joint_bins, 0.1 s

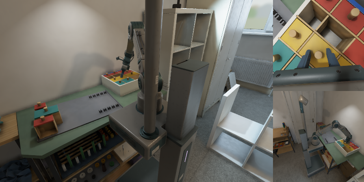R joints 29 46 1 87 28 44 -92, 627 -225 124, 26 24 -94, 68 -73 0, 43. Torso joints 610. Base. Camera -382 501 617, 65 -59 -48, -68 -74 -2

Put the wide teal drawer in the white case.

126 124 127 129 127 131 131 99 128 128 128 128
